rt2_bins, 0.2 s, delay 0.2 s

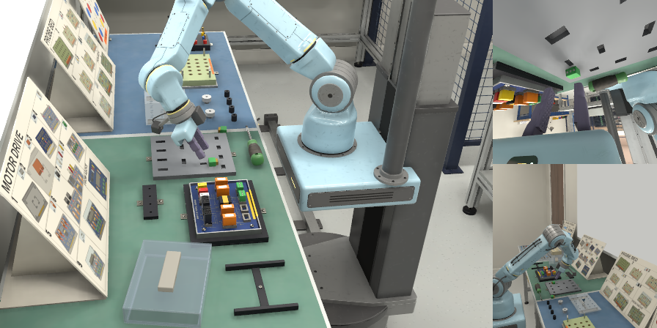R 426 152 61, -49 16 -86, -31 -95 0, 32. Base. Camera 562 1447 852, -16 -83 -54, -99 16 4

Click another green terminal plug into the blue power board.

0 130 127 125 128 132 141 164 128 128 128
